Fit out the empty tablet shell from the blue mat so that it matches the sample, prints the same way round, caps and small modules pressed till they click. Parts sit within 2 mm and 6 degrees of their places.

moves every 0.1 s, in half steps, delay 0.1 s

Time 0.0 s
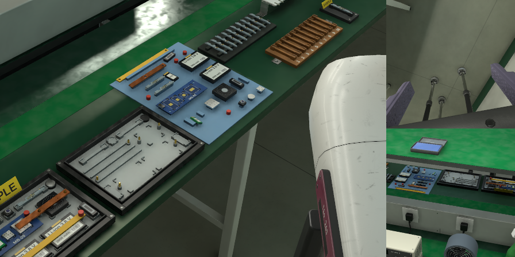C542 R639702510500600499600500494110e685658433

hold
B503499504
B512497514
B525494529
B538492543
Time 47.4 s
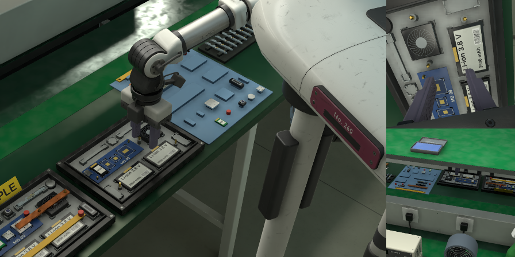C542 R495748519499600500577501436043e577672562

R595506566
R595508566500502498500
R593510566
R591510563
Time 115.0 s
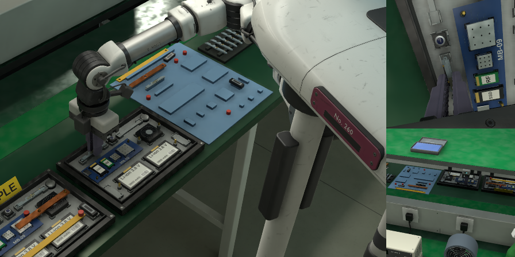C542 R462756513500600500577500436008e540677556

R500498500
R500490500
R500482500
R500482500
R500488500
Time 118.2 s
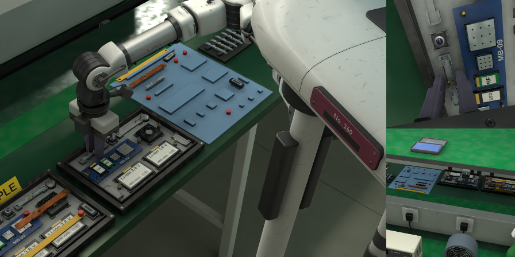C542 R462756513500600500577500436017e540677556

R502466502
R512460523
R523464548e546488515
R534476572
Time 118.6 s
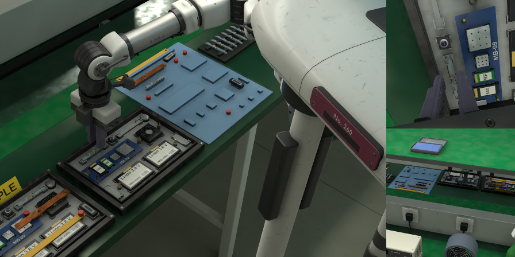C542 R464749518500600500577500436017e545674558

R539486588
R542494594
R544498595
R544502595
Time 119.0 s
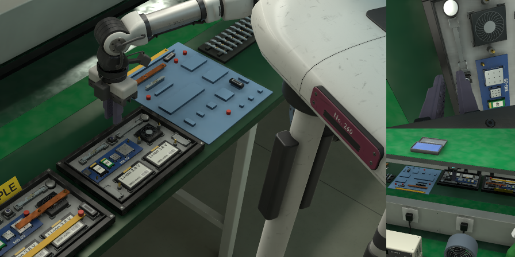C542 R473747537500600500577500436017e559673561

R544502595
R544504595
R544506595
R544508595
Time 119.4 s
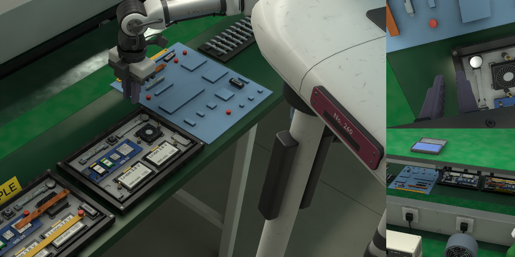C542 R482748557500600499577500436017e572673562

R544510595502498500500
R542510592
R540510586
R532510572
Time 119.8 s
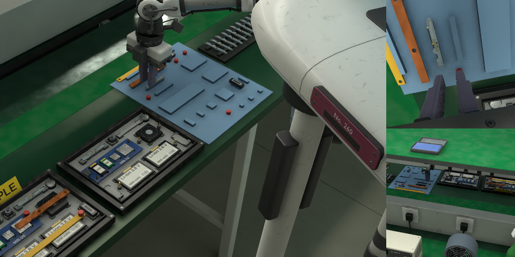C542 R491750576500600500578500437017e580675562

R526508554
R514504529
hold
R500500502
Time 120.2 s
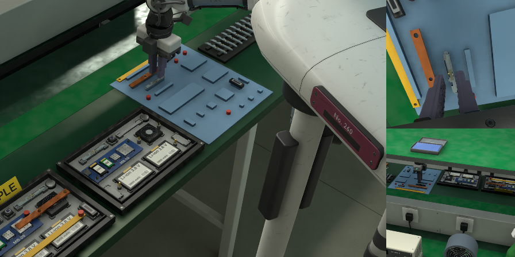C542 R494751584500600500578500437017e582676562

hold
R500502500
R500514498
R500526498500502500500
R498528500
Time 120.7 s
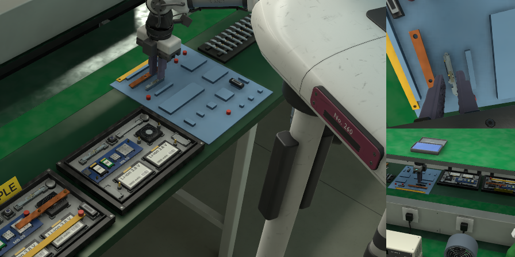C542 R495754583500600500577500437017e581677562

R500522500
R500514500
R500510500
hold
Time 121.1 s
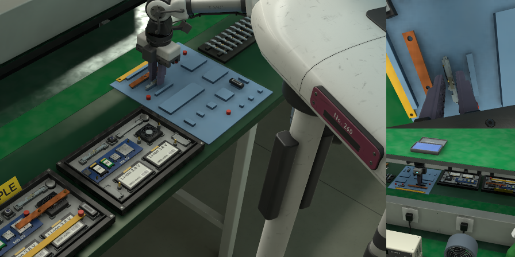C542 R494757583500600500577500436017e581679562

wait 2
R500500500500500500494
R500500500
hold
R500500500500500500495
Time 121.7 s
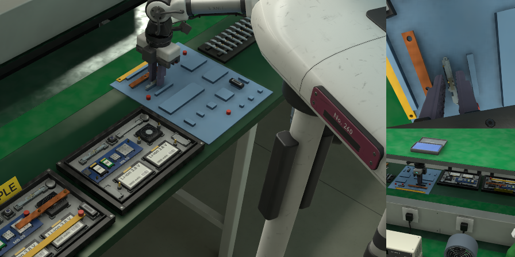C542 R494758583500600500577500436011e581679562

R500500500500500500497
R500500500500500500497
hold
hold
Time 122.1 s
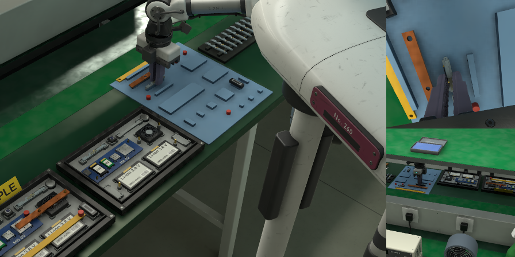C542 R494758583500600500577500437008e581679562

R500490500
R500474500
R497454485
R491444462
R481462433
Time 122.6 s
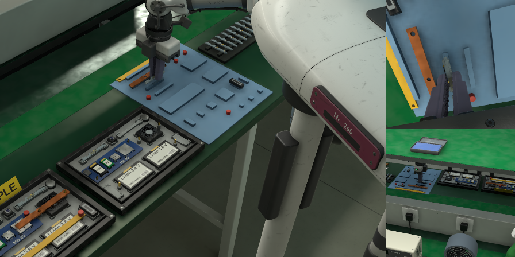C542 R494750580500600500577501436008e582675562

R472480407
R469494392
R468502387
R469510390498500500500
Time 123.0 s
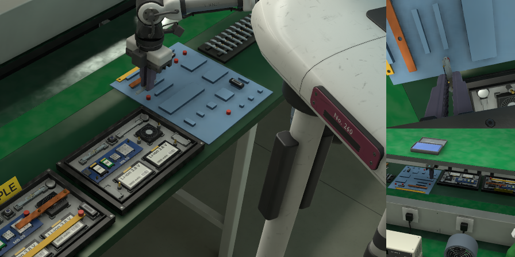C542 R487747559500600501577501436008e577672562

R469514394
R472514407
R479514424
R488512449e474512499
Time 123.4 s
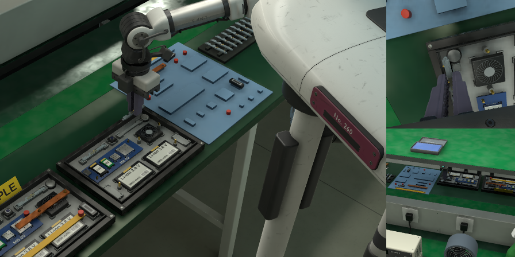C542 R482750539500600500577500436008e568673562

R495506476e488510500
Re496504499
hold
R500500500
